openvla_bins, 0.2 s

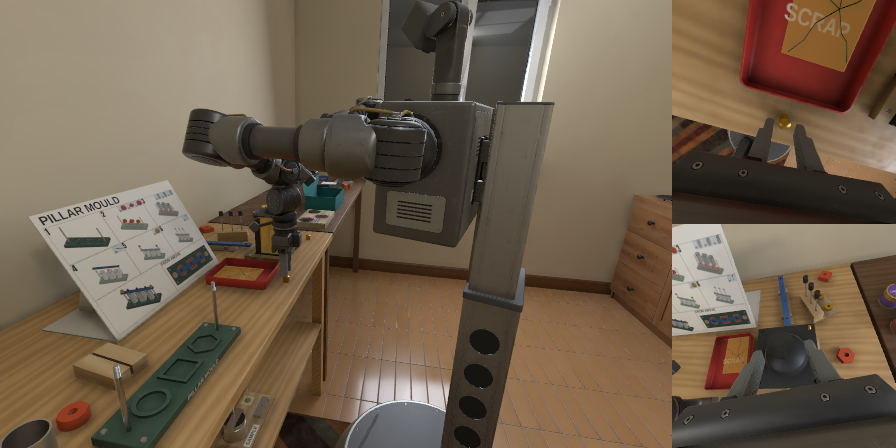R -180 -109 1154, -74 63 22, 4 -29 96, 56. L -146 132 993, -2 95 30, 11 -29 95, 28. Base. Camera 1267, 2 -95 -30

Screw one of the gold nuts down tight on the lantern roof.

144 119 147 118 143 113 83 129 140 131 129 128 130 66 128 128 128
